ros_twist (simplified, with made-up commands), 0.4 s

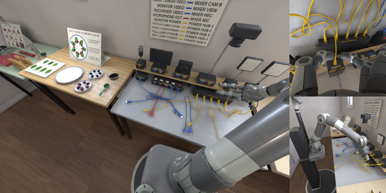R 616 -304 131, 43 27 -86, 7 94 33, 13, tips 0 -19 158, 30 125 157, 0 17 160, -30 124 157. Base. Head 16 52. Camera 12 177 701, 59 17 -79, 28 -96 0

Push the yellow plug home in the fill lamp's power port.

twist: {linear: {x: 0.002, y: -0.036, z: 0.025}, angular: {x: 0.00, y: 0.00, z: 0.00}}
gripper: {position: 0.019}
thumb: {thumb_x: 0.000, thumb_y: -0.008, thumb_z: 0.000}
index: {index_x: 0.000, index_y: 0.000, index_z: 0.000}
middle: {middle_x: 0.000, middle_y: 0.008, middle_z: 0.000}
ring: {ring_x: 0.000, ring_y: 0.000, ring_z: 0.000}
cmd_vel: {linear: {x: 0.000, y: 0.000}, angular: {z: 0.000}}
head: {pan: 0.00, tilt: 0.00}
